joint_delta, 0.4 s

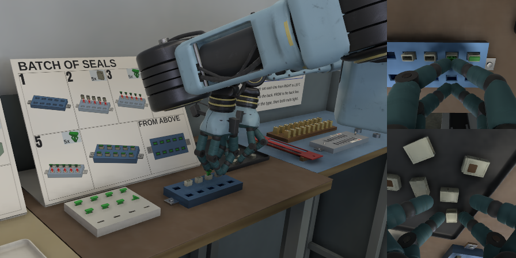R joints 44 68 -67 104 80 -69 -151, 418 -285 19, -2 21 -98, -100 -7 0, 37, tips 19 -26 111, 19 27 111, -19 17 131, -19 -17 131. L joints 66 1 -89 85 -114 88 -23, 385 -86 54, 0 0 -100, -29 -96 0, 0, tips 19 7 131, 19 -7 131, -19 -5 130, -19 5 130. Torso joints 739. Base. Camera 2 727 394, 46 -84 -27, -86 -50 8

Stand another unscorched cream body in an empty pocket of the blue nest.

R500499500499500500499499t500500500i500499499m500500500r500500500 L490497489486491485495500t500484492i500523486m500521488r500479488 B500500500
